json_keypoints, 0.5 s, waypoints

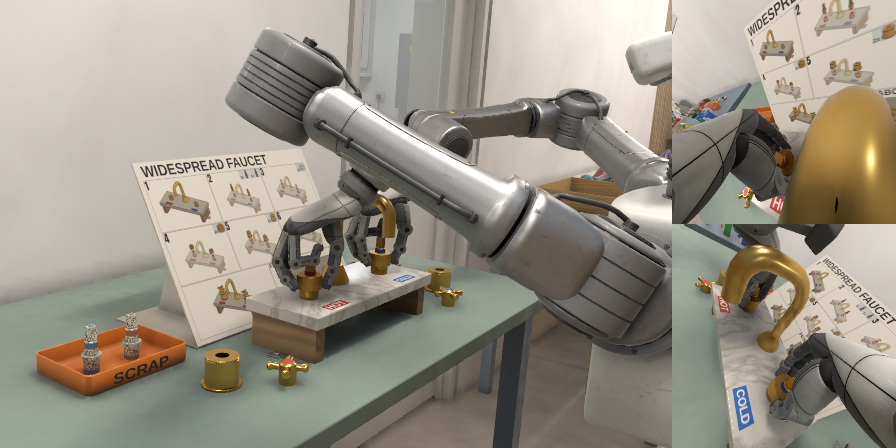R 557 -97 105, 0 -2 -100, 72 69 -1, 35, tips 14 25 134, 26 74 136, 7 78 135, -11 43 71. L 557 107 105, 0 -1 -100, -73 -69 1, 35, tips 14 -24 135, 25 -77 136, 7 -74 136, -11 -43 71. Base. Camera -111 996 428, 56 -80 -21, -81 -58 5
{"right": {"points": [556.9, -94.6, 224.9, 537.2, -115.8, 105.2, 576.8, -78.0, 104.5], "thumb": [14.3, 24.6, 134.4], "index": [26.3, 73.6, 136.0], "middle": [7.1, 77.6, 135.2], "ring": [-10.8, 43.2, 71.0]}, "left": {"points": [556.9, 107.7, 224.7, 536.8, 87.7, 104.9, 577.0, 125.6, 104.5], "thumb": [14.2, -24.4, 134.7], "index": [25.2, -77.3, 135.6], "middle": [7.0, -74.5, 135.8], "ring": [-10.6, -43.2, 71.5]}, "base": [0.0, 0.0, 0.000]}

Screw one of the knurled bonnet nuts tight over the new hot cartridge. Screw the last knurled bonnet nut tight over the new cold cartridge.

{"right": {"points": [558.2, -97.5, 224.0, 539.9, -101.8, 104.1, 575.9, -93.5, 104.0], "thumb": [16.3, 42.6, 129.4], "index": [24.5, 63.1, 132.5], "middle": [6.1, 69.1, 132.2], "ring": [-10.8, 43.9, 65.8]}, "left": {"points": [556.8, 107.5, 225.1, 538.3, 103.2, 105.1, 574.8, 111.5, 105.0], "thumb": [15.6, -43.3, 130.0], "index": [24.4, -67.1, 133.4], "middle": [6.7, -64.5, 132.4], "ring": [-10.6, -43.2, 66.2]}, "base": [0.1, 0.0, 0.000]}
